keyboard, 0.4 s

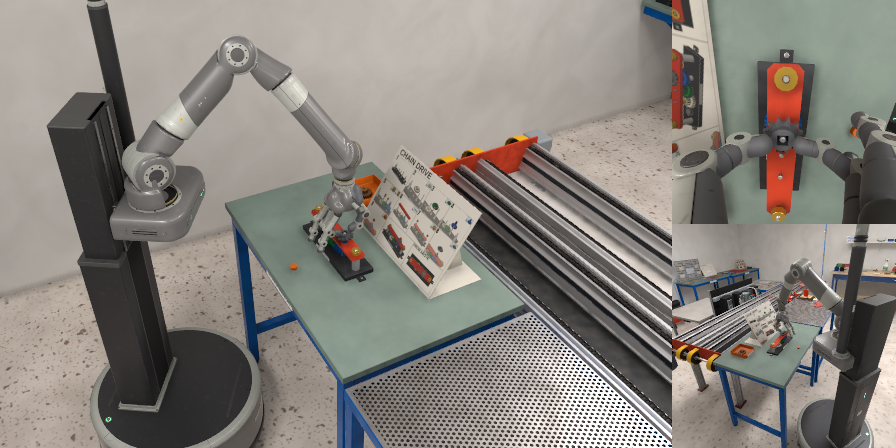R 24 1247 1614, 0 100 0, -89 0 -46, 24, tips 0 -26 158, 30 94 176, 0 21 160, -30 95 176. Base. Camera 1352, 0 60 80, 100 0 0

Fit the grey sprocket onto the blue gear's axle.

> f9 x15
